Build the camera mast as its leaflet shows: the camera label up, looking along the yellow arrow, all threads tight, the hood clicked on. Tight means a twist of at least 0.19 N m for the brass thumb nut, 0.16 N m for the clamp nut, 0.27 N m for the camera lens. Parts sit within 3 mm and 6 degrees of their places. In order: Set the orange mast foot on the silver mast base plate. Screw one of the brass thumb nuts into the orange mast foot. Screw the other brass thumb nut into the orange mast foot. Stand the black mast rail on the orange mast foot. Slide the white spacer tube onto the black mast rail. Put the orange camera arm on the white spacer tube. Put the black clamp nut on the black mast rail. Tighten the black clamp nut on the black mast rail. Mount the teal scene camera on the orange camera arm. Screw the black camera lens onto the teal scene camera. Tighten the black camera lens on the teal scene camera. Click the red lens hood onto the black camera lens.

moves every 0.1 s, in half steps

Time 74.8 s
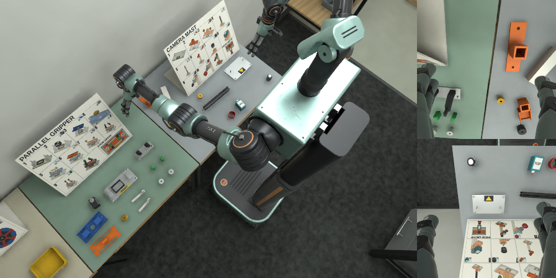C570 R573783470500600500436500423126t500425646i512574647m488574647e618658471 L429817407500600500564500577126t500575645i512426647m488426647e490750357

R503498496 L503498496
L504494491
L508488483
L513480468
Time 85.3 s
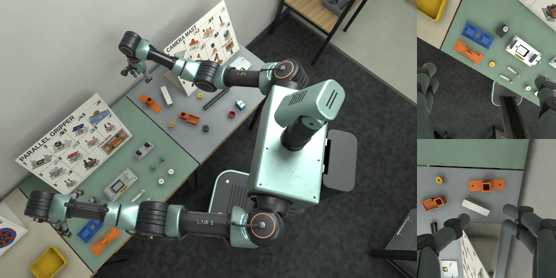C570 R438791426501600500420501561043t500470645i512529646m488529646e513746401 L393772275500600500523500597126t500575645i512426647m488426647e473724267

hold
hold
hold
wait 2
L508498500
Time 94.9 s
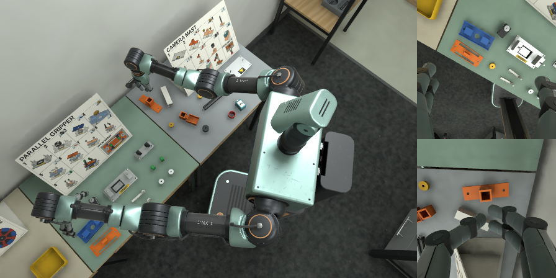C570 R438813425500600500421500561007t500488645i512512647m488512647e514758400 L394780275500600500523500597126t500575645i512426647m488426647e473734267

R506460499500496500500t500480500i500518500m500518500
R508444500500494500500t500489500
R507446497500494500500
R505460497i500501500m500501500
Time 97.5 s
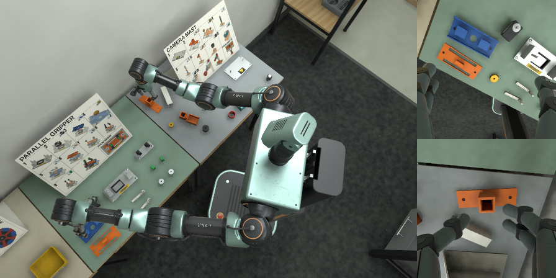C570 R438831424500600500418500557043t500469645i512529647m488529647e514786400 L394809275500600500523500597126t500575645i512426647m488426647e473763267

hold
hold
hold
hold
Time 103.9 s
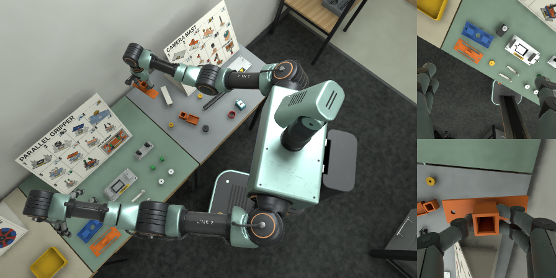C570 R438805424500600500418500557024t500479645i512520646m488519646e515749400 L394768275500600500523500597126t500575645i512426647m488426647e473723267

R504454499e494448501 L506454499e498446502
R502452498e494446501 L506454499e498446502
R502454498e494448501 L506456499e498446502
R504460499e494450501 L506462499e498450502
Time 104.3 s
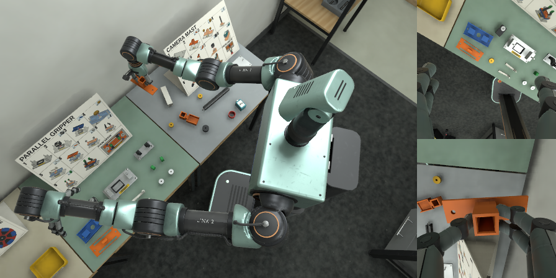C570 R438795424500600500418500557024t500479645i512520646m488519646e515739399 L394758275500600500523500597126t500575645i512426647m488426647e473713267

R504470499e494452501 L506470499e498454502
R504480499e494464501 L506480499e496468501
L506490499
hold
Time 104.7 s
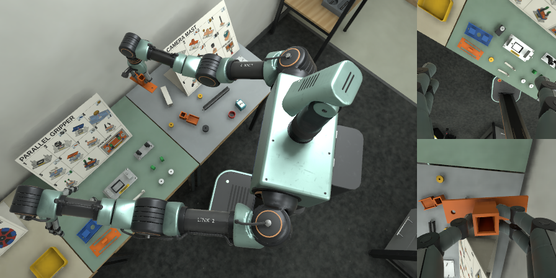C570 R438791424500600500418500557024t500479645i512520646m488519646e515733399 L394754275500600500523500597126t500575645i512426647m488426647e473708267

R502494498 L504496499
hold
hold
R512500511501496506500
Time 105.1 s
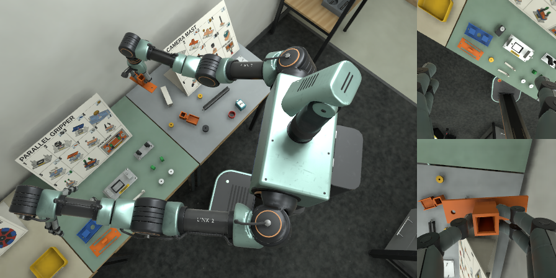C570 R438791424500600500418500557024t500479645i512520646m488519646e515733399 L394754275500600500523500597126t500575645i512426647m488426647e473708267

R522504523504490511500
R533506525507484516500
R543502519510482521500
R553500511513480523500
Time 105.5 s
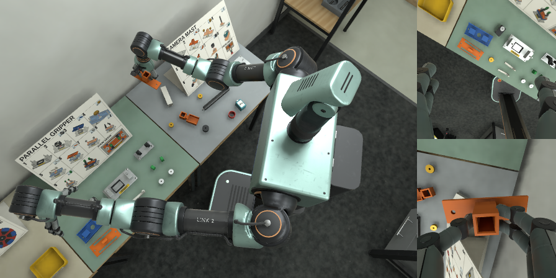C570 R444792429488599504413487548024t500479645i512520646m488519646e527746402 L394754275500600500523500597126t500575645i512426647m488426647e473708267

R556494504517480526500
R567496504520476523500
R580500511521470517500
R592504519522462511500
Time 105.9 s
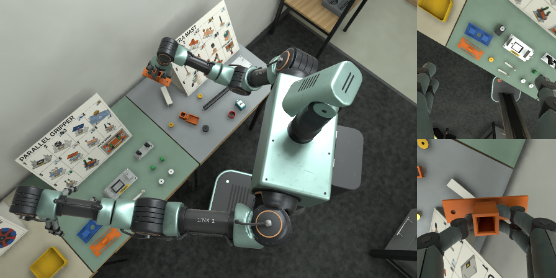C570 R458792431470594514410467527024t500479645i512520646m488519646e550759405 L394754275500600500523500597126t500575645i512426647m488426647e473708267

R601508527524456501500
R602512532524454493500
R599514533523452488500
R599516533522448482500
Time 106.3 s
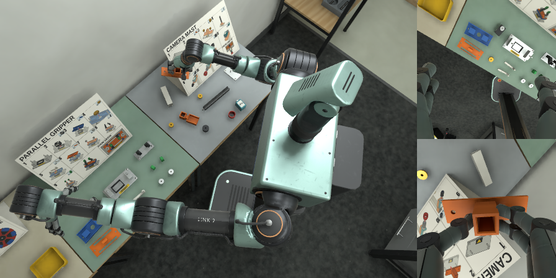C570 R480795438466592520406468487024t500479645i512520646m488519646e577758418 L394754276500600500523500597126t500575645i512426647m488426647e473708267

R597518535521448476500
R596522539518450473500
R594524540514452470500
R591526542511454470500
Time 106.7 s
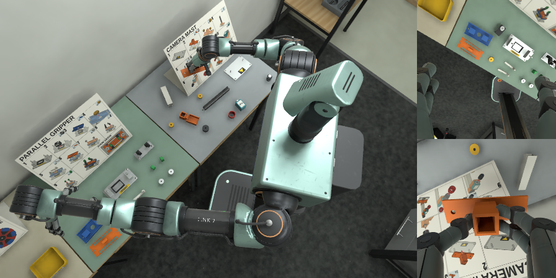C570 R501800447476595522415490449024t500479645i512520646m488519646e595743433 L394754276500600500523500597126t500575645i512426647m488426647e473708267

R589532541505458468500
R589540535498464469500
R585548522493470474500
R587556514486476479500
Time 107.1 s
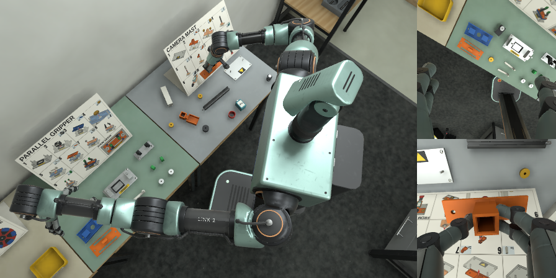C570 R520810455492598517433507426024t500479644i512520646m488519646e602729441 L394754276500600500523500597126t500575645i512426647m488426647e473708267

R584560510481484482500
R583562513481490484500
R581558525484494488500t500527488i500476490m500477490
R577550543487498493500
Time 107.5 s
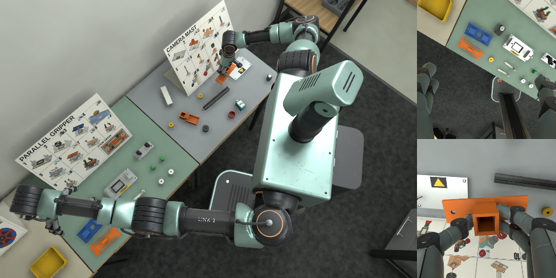C570 R538824459502600503441504420024t500479645i512520646m488519646e605727441 L394754276500600500523500597126t500575645i512426647m488426647e473708267

R574542558491502496500
R562532572494508501500
R550524584499512504500
R533520576503512507500
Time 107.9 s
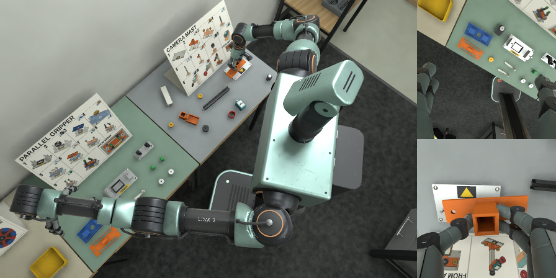C570 R552832475503600498437500423024t500479645i512519646m488519646e605727441 L394754276500600500523500597126t500575645i512426647m488426647e473707267

R521522557503510507500
R511520535503508505500
R506516511
R502508500
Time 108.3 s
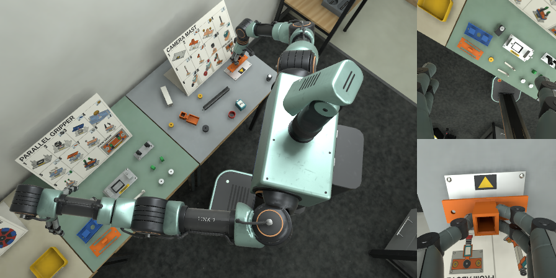C570 R554837484499600499432498426024t500479645i512519646m488519646e602733439 L394754276500600500523500597126t500575645i512426647m488426647e473707267

hold
hold
hold
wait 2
R501496496
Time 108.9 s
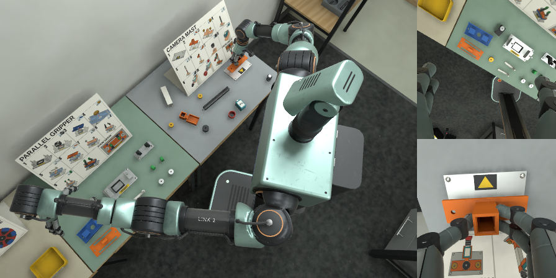C570 R554838484499600499432499426024t500479645i512519646m488519646e601733439 L394754276500600500523500597126t500575645i512426647m488426647e473708267

hold
hold
hold
R500500498
R500504498
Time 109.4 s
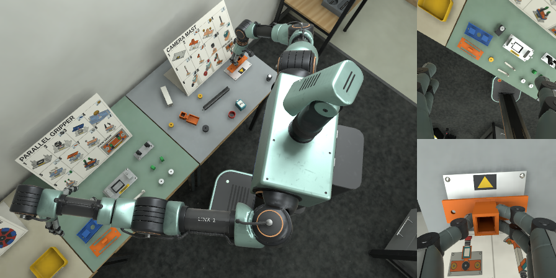C570 R554838484499600499432499426024t500479645i512519646m488519646e601733438 L394754276500600500523500597126t500575645i512426647m488426647e473707267

R501506496498500500500
R501506496
R501508496
R500508498
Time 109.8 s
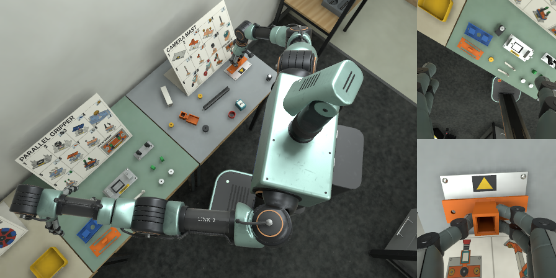C570 R554840484499600498432498426024t500479645i512519646m488519646e600736437 L394754276500600500523500597126t500575645i512426647m488426647e473707267

R500508498
R503508496
R501508496
R500508498
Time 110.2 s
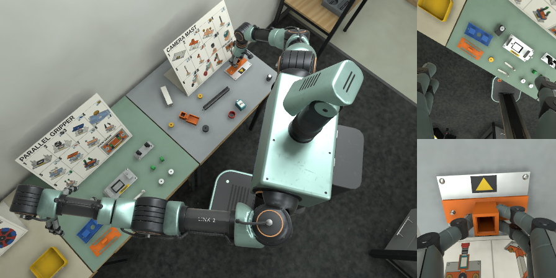C570 R554843484499600498432498426024t500479645i512519646m488519646e598738436 L394754276500600500523500597126t500575645i512426647m488426647e473708267

R502508498
R502506498
R502504498
hold
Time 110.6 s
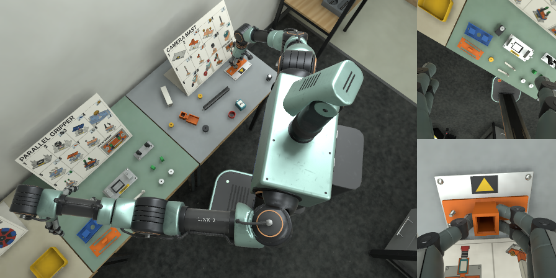C570 R554845484499600498432498426024t500479645i512519646m488519646e596740435 L394754276500600500523500597126t500575645i512426647m488426647e473707267

R502496498
hold
R500498498
hold
hold
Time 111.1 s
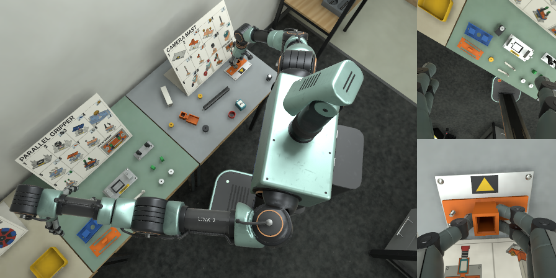C570 R554845484499600498432498426024t500479645i512519646m488519646e596740435 L394754276500600500523500597126t500575645i512426647m488426647e473707267

hold
Rt500520493i500483494m500483494
Rt500506499i500495499m500495499
Rt500499500i500501500m500501500
Rt500498500i500502500m500502500
Rt500497500i500503500m500503500
Rt500497500i500504500m500504500
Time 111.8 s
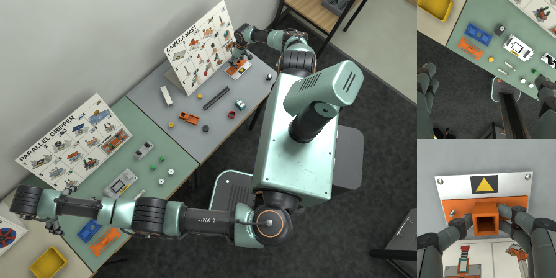C570 R554845484499600498432498426029t500475645i512522647m488522647e596740435 L394754276500600500523500597126t500575645i512426647m488426647e473707267

hold
Ri500504500m500504500
Rt500499500
hold
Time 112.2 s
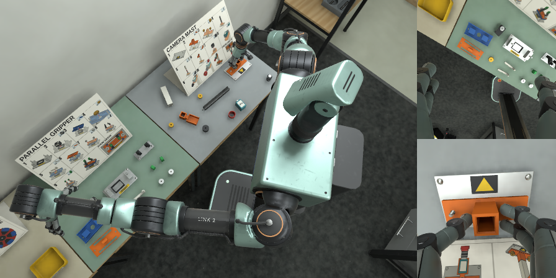C570 R554845484499600498432498426036t500473645i512526647m488526647e596740435 L394754276500600500523500597126t500575645i512426647m488426647e473707267

Rt500499500
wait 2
R502482498
R501464496t500503500i500497500m500497500
R494450491500498500500t500507499i500494499m500494499
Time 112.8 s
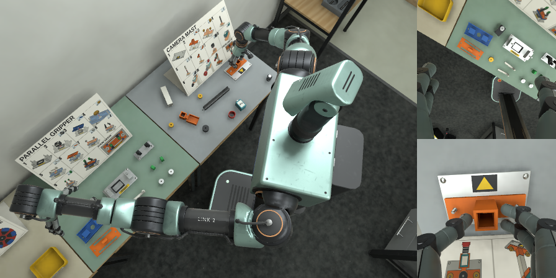C570 R554841484499600498432498426037t500473645i512526647m488526647e599737437 L394754276500600500523500597126t500575645i512426647m488426647e473707267

R482448478500496500500t500503500i500497500m500497500
R462462457500492500500t500508498i500493498m500493498
R444484437500490500500t500498500i500501500m500501500
R430494424500488500500
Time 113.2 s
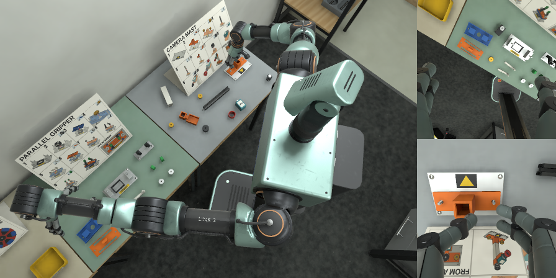C570 R546834475500600499436499423024t500479644i512521646m488521646e602732439 L394754276500600500523500597126t500575645i512426647m488426647e473707267

R428498424500486502500t500496501i500503501m500503501
R428500424500486502500
R427500421502486500500
R428500424502486500500
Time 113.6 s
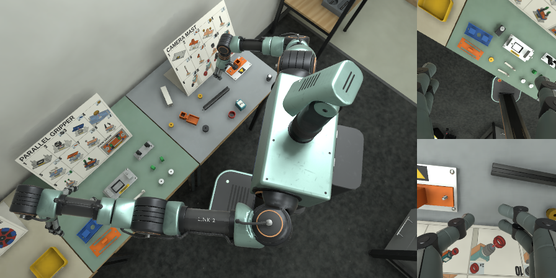C570 R529834458499600499445499416031t500475645i512524647m488523647e598744431 L394754276500600500523500597126t500575645i512426647m488426647e473708267

R428500424500486500500
R426500423500486500500
R426500423500486500500
R428500424500486500500
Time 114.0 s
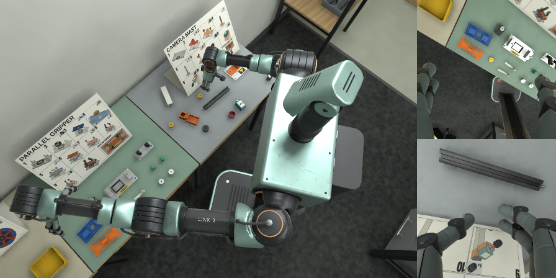C570 R513835441499600499455499411031t500475645i512524647m488524647e587757418 L394754276500600500523500597126t500575645i512426647m488426647e473708267

R428502424500486500500
R429502422502486500500
R428500424502486500500
R430500426500486500500
